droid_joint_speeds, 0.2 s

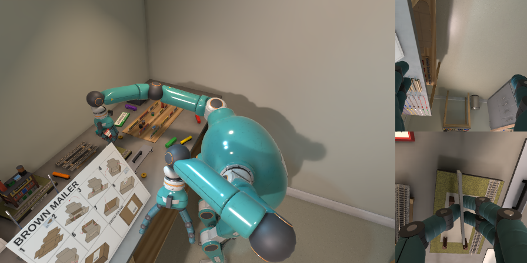R joints 115 50 -69 64 -81 103 52, 606 -162 91, -11 3 -99, -98 18 11, 0, tips 0 -7 144, 12 7 146, -12 7 146. L joints 57 129 3 138 -64 104 -145, 299 381 207, 12 47 -88, -96 27 1, 126, tips 0 75 145, 12 -74 147, -12 -74 147. Torso joints 388. Base. Camera 273 717 866, -9 -77 -63, -100 6 6

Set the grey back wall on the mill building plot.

[0.16, -0.56, -0.08, -0.78, -0.09, -0.07, 0.53, 1.00, 0.000, 0.000, 0.000, 0.000, 0.000, 0.000, 0.000, 0.000, 0.000, -0.01, 0.00, 0.01, 0.00, 0.00, 0.00, 0.00, 0.00, 0.000, 0.000, 0.000, 0.000, 0.000, 0.000, 0.000, 0.000, 0.000, 0.000, 0.000, 0.000, 0.00]
